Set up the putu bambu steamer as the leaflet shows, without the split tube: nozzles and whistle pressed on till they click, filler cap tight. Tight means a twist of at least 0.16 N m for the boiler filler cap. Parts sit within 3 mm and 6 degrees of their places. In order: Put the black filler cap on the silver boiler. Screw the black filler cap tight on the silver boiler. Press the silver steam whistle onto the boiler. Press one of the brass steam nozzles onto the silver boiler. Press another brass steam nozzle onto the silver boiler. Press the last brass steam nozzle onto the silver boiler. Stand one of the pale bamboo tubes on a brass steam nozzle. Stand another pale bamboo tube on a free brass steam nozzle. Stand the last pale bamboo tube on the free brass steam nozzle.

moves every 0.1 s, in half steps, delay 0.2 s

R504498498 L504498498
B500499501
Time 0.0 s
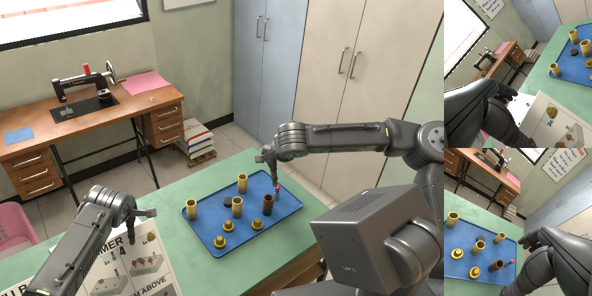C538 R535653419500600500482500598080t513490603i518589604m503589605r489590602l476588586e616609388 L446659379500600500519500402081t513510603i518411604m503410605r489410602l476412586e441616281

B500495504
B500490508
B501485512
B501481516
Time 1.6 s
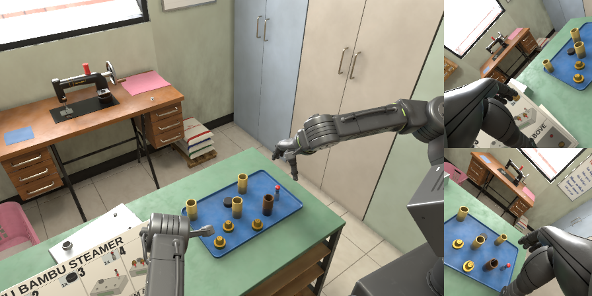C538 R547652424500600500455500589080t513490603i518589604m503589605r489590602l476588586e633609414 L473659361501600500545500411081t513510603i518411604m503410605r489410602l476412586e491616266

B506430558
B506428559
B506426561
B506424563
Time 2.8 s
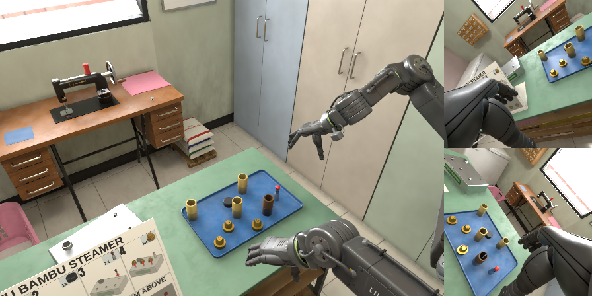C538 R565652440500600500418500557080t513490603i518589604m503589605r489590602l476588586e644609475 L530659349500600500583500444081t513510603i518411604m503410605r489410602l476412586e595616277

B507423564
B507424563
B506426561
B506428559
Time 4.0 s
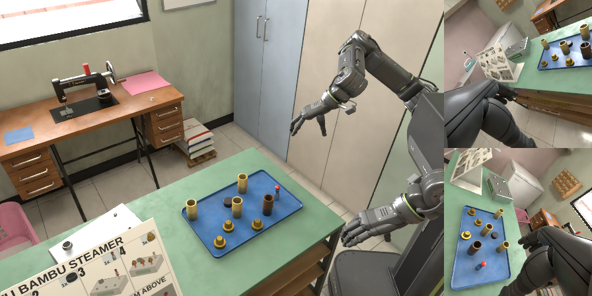C538 R572652464500600500400500508080t513490603i518589604m503589605r489590602l476588586e624609532 L587659368500600500600500492081t513510603i518411604m503410605r489410602l476412586e678616335

B502457535
B502462531
B502467528
B502471524
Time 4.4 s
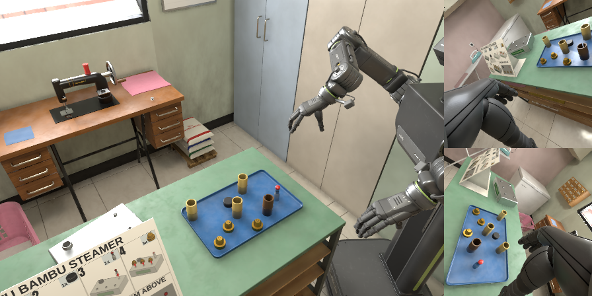C538 R571653470500600500400500497080t513490603i518589604m503589605r489590602l476588586e616609543 L597659376500600500600500503081t513510603i518411604m503410605r489410602l476412586e691616353

B501476520
B501481516
B501486512
B501490508
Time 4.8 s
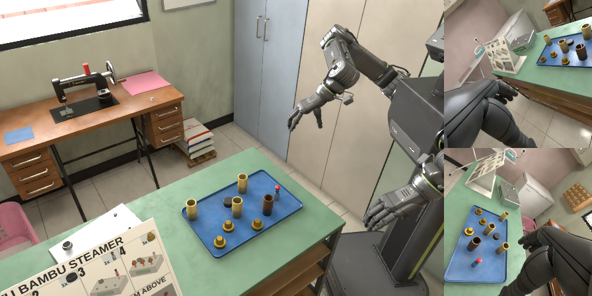C538 R571653473500600500400500491080t513490603i518589604m503589605r489590602l476588586e610609549 L602659381500600500600500510081t513510603i518411604m503410605r489410602l476412586e699616365

hold
B500497502
B500495504
B500489509
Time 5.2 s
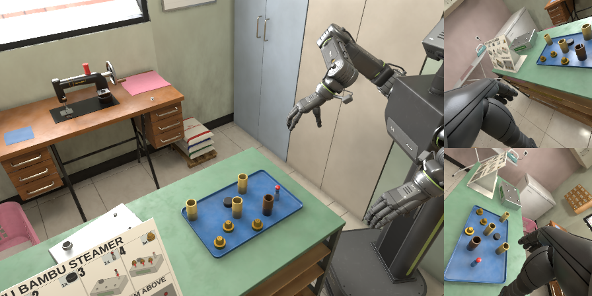C538 R571653474500600500401500489080t513490603i518589604m503589605r489590602l476588586e608609552 L604659382500600500599500512081t513510603i518411604m503410605r489410602l476412586e701616370

B500484514
B501479518
B501475521
B502470525
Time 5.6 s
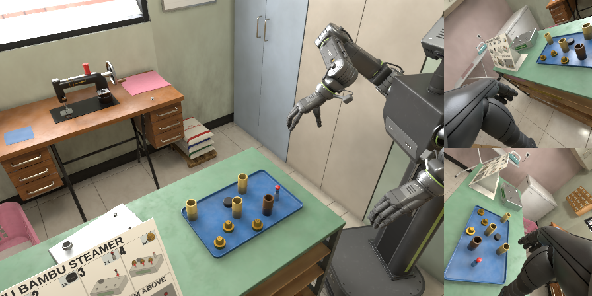C538 R571653474500600500401500487080t513490603i518589604m503589605r489590602l476588586e606609554 L606659383500600501599500514081t513510603i518411604m503410605r489410602l476412586e704616374

B502465530
B503460534
B503456537
B503452541
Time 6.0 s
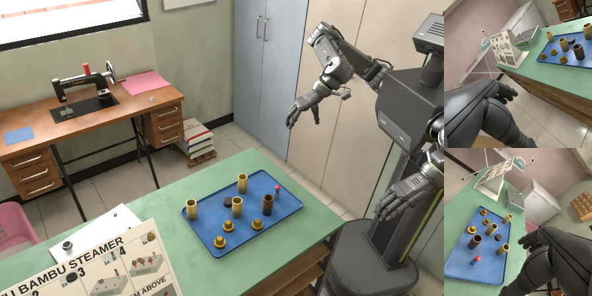C538 R570653477500600500402500478080t513490603i518589604m503589605r489590602l476588586e600609559 L613659390500600501598500522081t513510603i518411604m503410605r489410602l476412586e709616386

B503448544
B504445547
B505441550
B505438554
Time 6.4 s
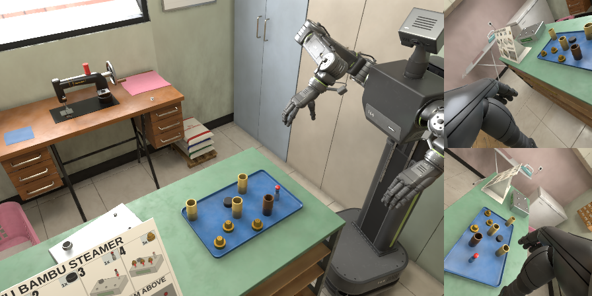C538 R568652483500600500406500467080t513490603i518589604m503589605r489590602l476588586e589609566 L621659401500600500594500533081t513510603i518411604m503410605r489410602l476412586e718616407

B505434556
B506432558
B506429560
B506427562
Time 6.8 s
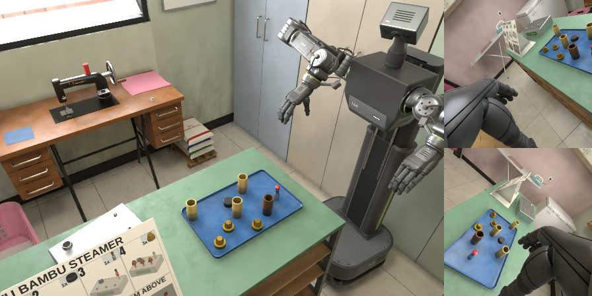C538 R566653488500600500412500453080t513490603i518589604m503589605r489590602l476588586e573609574 L630659416500600501588500547081t513510603i518411604m503410605r489410602l476412586e724616436

B507425564
B507424565
B507423566
B507421567
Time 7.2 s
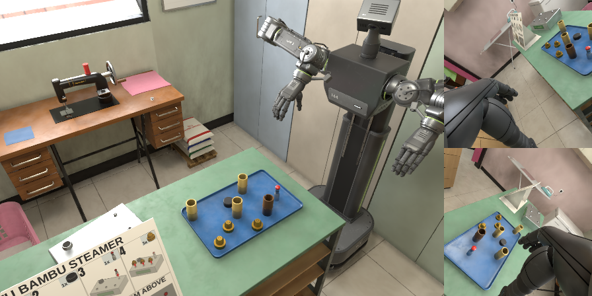C538 R561652495500600500422500438080t513490603i518589604m503589605r489590602l476588586e554609580 L638659435500600500578500562081t513510603i518411604m503410605r489410602l476412586e726616471

B508420568
B508420568
B508421568
B507421568
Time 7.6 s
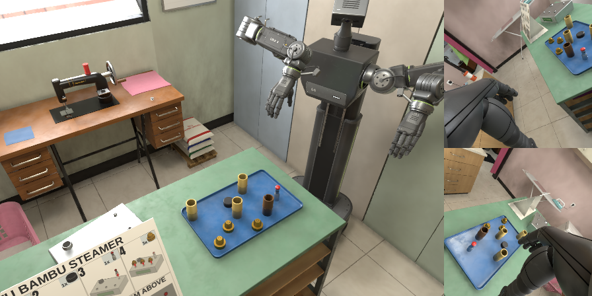C538 R556652500500600500433500426080t513490603i518589604m503589605r489590602l476588586e531609583 L641659453500600500567500575081t513510603i518411604m503410605r489410602l476412586e722616508

B507421568
B507422567
B507423565
B507425564
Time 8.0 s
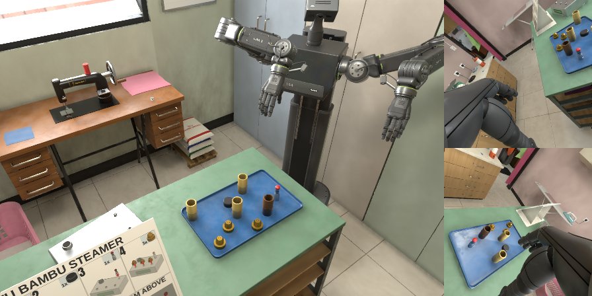C538 R548652505500600500451500413080t513490603i518589604m503589605r489590602l476588586e509609581 L642659478500600500549500587081t513510603i518411604m503410605r489410602l476412586e710616545

B507427562
B506429561
B506431559
B505434557
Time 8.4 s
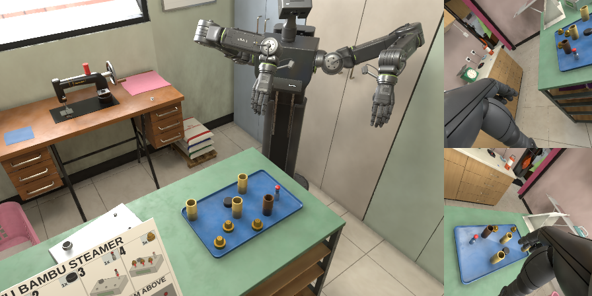C538 R541652507500600500465500406080t513490603i518589604m503589605r489590602l476588586e488609575 L638659496500600500534500594081t513510603i518411604m503410605r489410602l476412586e693616577

B505437554
B504440551
B504443548
B504447545
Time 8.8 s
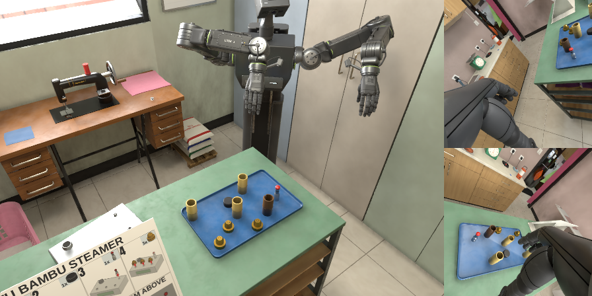C538 R534652509500600500483500401080t513490603i518589604m503589605r489590602l476588586e471609567 L631659515500600500517500599081t513510603i518411604m503410605r489410602l476412586e673616602

B504451541
B503455538
B503460534
B502464531
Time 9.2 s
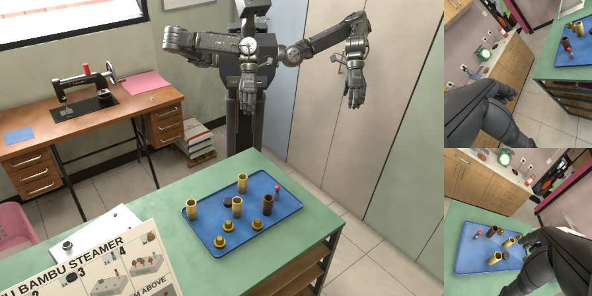C538 R528653509500600500495500400080t513490603i518589604m503589605r489590602l476588586e459609559 L624659527500600500504500600081t513510603i518411604m503410605r489410602l476412586e654616620

B502469527
B501473523
B501478519
B501483514
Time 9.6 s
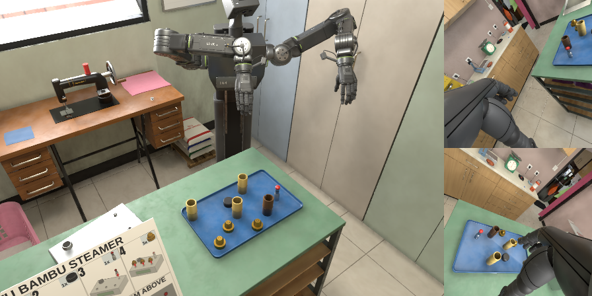C538 R525652509500600500504500400080t513490603i518589604m503589605r489590602l476588586e450609552 L618659535500600500496500600081t513510603i518411604m503410605r489410602l476412586e639616630

B501488510
B500493506
hold
hold
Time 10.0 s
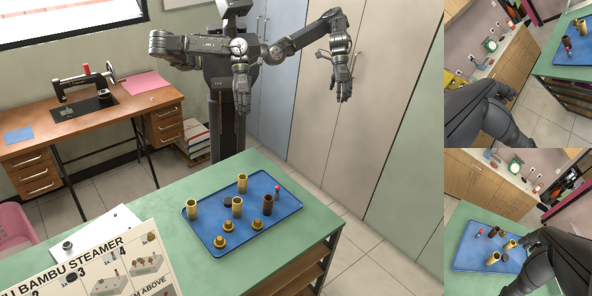C538 R523653508500600500508500400080t513490603i518589604m503589605r489590602l476588586e447609549 L616659538500600500492500600081t513510603i518411604m503410605r489410602l476412586e632616635

hold
hold
hold
hold
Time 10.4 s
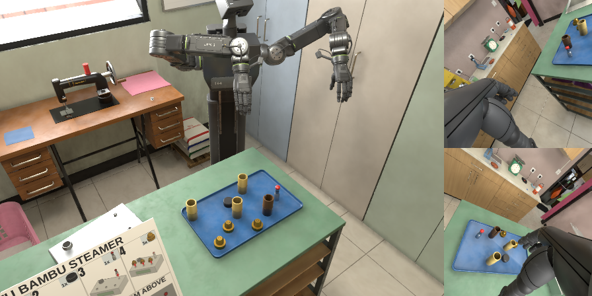C538 R524652509500600500508500400080t513490603i518589604m503589605r489590602l476588586e446609548 L616659539500600500492500600081t513510603i518411604m503410605r489410602l476412586e631616636

hold
hold
hold
E488499
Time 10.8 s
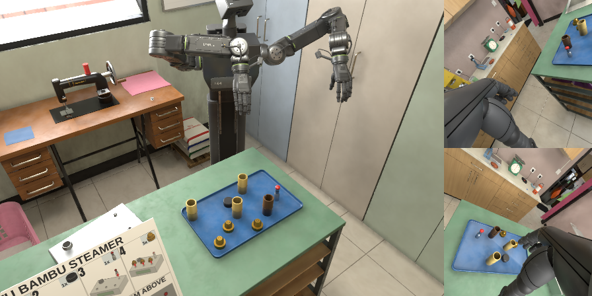C538 R523653509500600500508500400080t513490603i518589604m503589605r489590602l476588586e446609548 L616659539500600500492500600081t513510603i518411604m503410605r489410602l476412586e631616636

E462497
E428494
E394492
E369490
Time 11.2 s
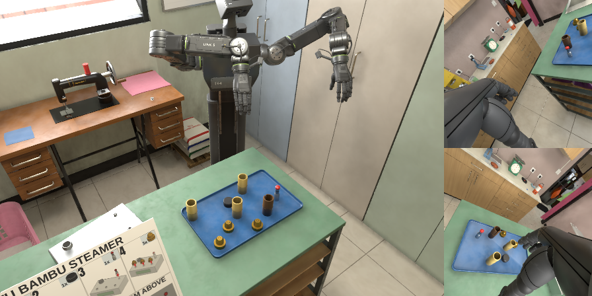C538 R523653509500600500508500400080t513490603i518589604m503589605r489590602l476588586e446609548 L616659539500600500492500600081t513510603i518411604m503410605r489410602l476412586e631616636

E356489
E358489
E375490
E404493
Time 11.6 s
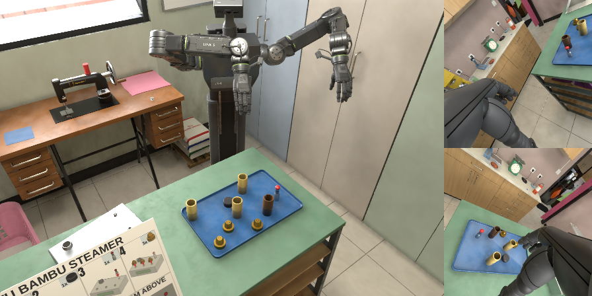C538 R523653509500600500508500400080t513490603i518589604m503589605r489590602l476588586e446609548 L616659539500600500492500600081t513510603i518411604m503410605r489410602l476412586e631616636

E441496
hold
hold
hold
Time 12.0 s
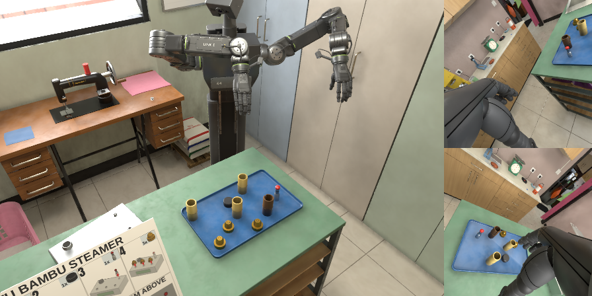C538 R523653509500600500508500400080t513490603i518589604m503589605r489590602l476588586e446609548 L616659539500600500492500600081t513510603i518411604m503410605r489410602l476412586e631616636

hold
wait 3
B500496505
B499489513
B499480524
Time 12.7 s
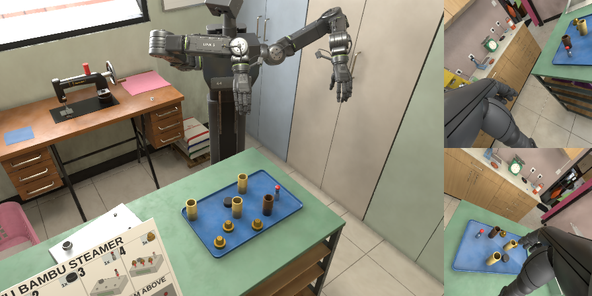C538 R523653509500600500508500400080t513490603i518589604m503589605r489590602l476588586e446609548 L616659539500600500492500600081t513510603i518411604m503410605r489410602l476412586e631616636

B499473534
B499465543
B499458551
B500451560
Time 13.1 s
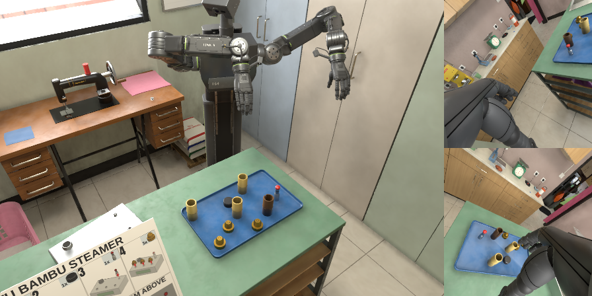C538 R524652509500600500514500401080t513490603i518589604m503589605r489590602l476588586e444609544 L615659545500600500486500599081t513510603i518411604m503410605r489410602l476412586e624616643

B500445567
B500440573
B500436578
B501433582
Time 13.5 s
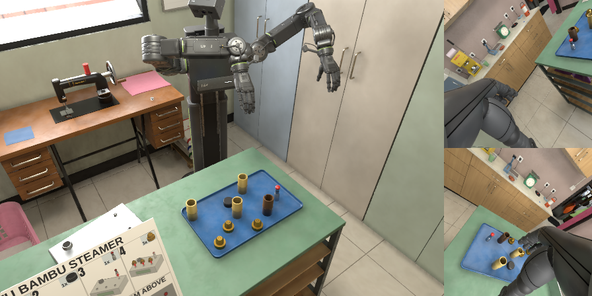C538 R525652511500600500530500405080t513490603i518589604m503589605r489590602l476588586e441609533 L609659562499600500470500595081t513510603i518411604m503410605r489410602l476412586e602616659

B501431585
B501430586
B501430586
B502431585
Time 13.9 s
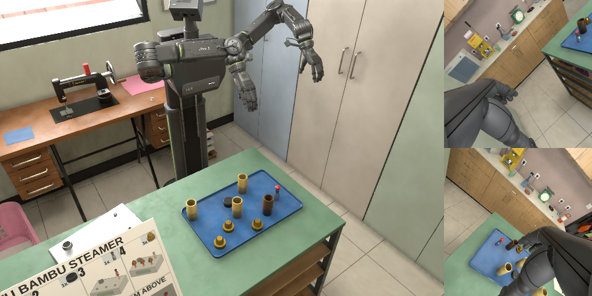C538 R526652515500600500551500414080t513490603i518589604m503589605r489590602l476588586e439609516 L595659583500600500449500586081t513510603i518411604m503410605r489410602l476412586e567616676

B501433583
B501436579
B500439574
B500444569
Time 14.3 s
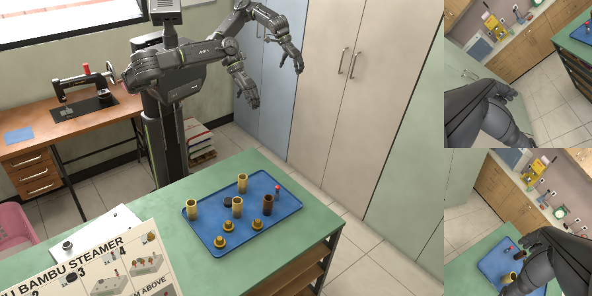C538 R526652518500600500570500429080t513490603i518589604m503589605r489590602l476588586e442609499 L577659601500600500430500571081t513510603i518411604m503410605r489410602l476412586e527616684

B500450562
B500456554
B499463545
B499470536
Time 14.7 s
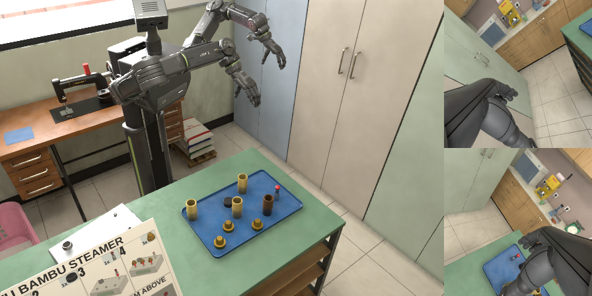C538 R525652520500600500583500444080t513490603i518589604m503589605r489590602l476588586e447609485 L559659612500600500417500556081t513510603i518411604m503410605r489410602l476412586e494616684

B499478527
B499487517
hold
hold
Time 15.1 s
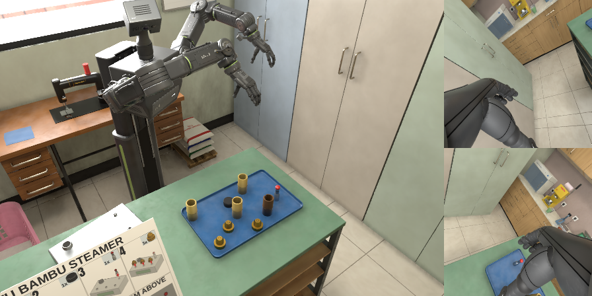C538 R525652521500600500589500453080t513490603i518589604m503589605r489590602l476588586e451609478 L549659616500600500411500546081t513510603i518411604m503410605r489410602l476412586e475616681

hold
hold
hold
hold
